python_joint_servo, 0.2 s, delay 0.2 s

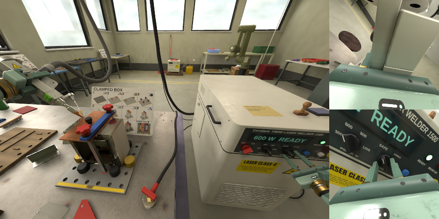R joints 75 72 -106 77 80 52 -61, 629 -518 63, 100 7 -1, 5 -70 71, 34. L joints 97 92 -75 87 -78 11 27, 616 624 377, 100 5 -2, 5 -71 70, 48. Torso joints 209. Base. Head 9 31. Camera 216 16 514, 84 13 -52, 16 -99 0
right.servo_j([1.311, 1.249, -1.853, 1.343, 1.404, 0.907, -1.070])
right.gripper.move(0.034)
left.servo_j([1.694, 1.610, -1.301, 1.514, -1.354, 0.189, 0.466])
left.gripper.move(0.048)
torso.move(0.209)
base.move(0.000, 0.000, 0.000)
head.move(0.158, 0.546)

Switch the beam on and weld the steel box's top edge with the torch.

right.servo_j([1.309, 1.250, -1.854, 1.340, 1.398, 0.913, -1.064])
left.servo_j([1.701, 1.612, -1.287, 1.519, -1.365, 0.207, 0.465])
left.gripper.move(0.037)
head.move(0.160, 0.547)
